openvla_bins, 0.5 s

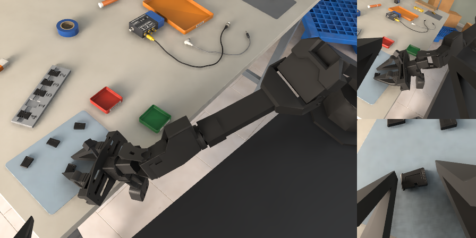R -225 102 622, -86 11 49, 25 -76 60, 39. L -196 108 319, 33 -62 71, 94 32 -16, 66. Camera 602, 12 -58 -81

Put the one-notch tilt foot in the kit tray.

127 129 129 129 128 128 137 128 128 128 128 128 128 255
